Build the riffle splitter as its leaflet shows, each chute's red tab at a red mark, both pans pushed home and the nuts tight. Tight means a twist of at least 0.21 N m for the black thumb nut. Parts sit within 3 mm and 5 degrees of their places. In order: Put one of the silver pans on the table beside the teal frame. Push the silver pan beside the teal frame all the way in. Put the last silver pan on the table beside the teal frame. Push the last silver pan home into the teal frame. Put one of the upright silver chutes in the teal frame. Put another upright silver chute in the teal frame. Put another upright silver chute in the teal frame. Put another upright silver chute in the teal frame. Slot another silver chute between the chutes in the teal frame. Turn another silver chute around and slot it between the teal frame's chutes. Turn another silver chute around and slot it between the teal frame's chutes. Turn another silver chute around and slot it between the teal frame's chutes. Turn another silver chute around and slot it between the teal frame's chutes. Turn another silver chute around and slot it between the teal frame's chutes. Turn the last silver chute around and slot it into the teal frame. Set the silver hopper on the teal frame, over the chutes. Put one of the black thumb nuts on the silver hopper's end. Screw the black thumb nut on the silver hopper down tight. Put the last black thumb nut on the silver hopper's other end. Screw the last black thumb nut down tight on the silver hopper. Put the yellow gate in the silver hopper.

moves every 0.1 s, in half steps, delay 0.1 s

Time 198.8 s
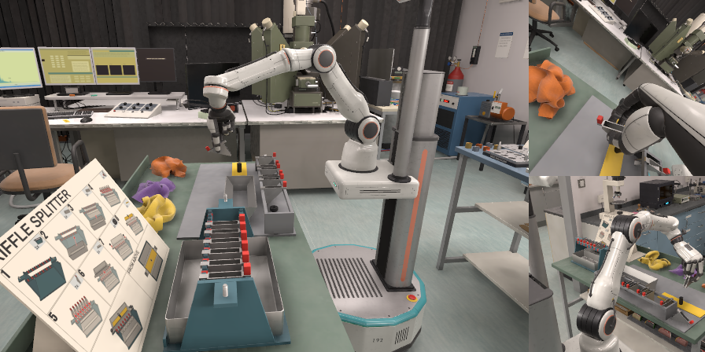C520 R460596594503600504493496600013t521548676i534582678m508582678r486560580l469559572e560507591

R554490410499500513500
R553492409499500513500
R556492406498500511500
R554492410498500511500
R552492411498498511500
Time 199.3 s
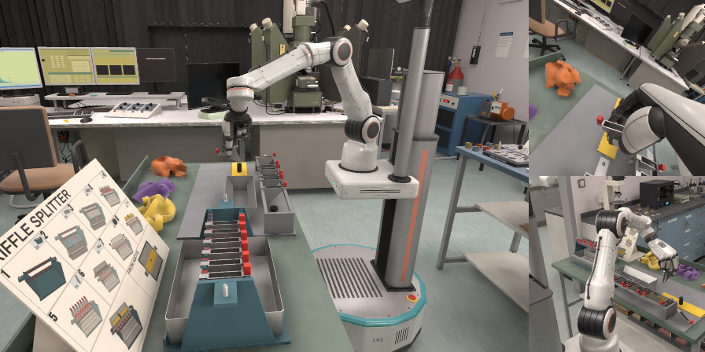C520 R474593568489599505494495600013t521548676i534582678m508582678r486560580l469559572e572502585

R554492410498498511500
R556492409499500513500
R554492410499500513500
R554492410498498511500
R552492411498498511500
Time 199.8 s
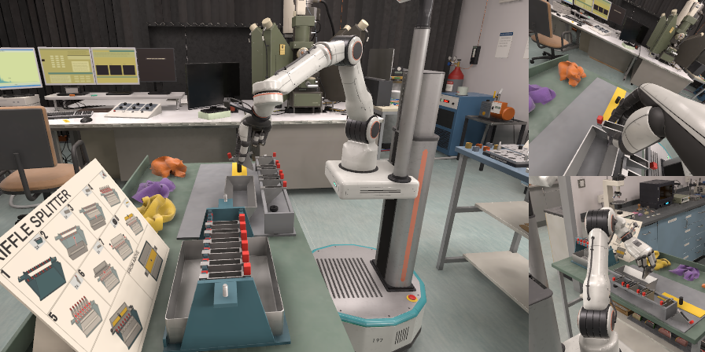C520 R487591543476597505494494600013t521548676i534582678m508582678r486560580l469559572e580501577

R554492410499500513500
R554492410499500513500
R552492411499498513500
R552494411499498513500
R553494409499498513500
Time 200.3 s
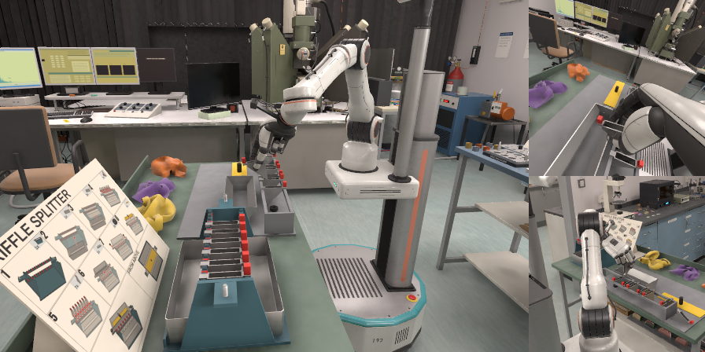C520 R501589518464593505494493600013t521548676i534582678m508582678r486560580l469559572e584505567

R553494409498498511500
R546496420498498511500
R539502434498500511500
R523512459
R511520481
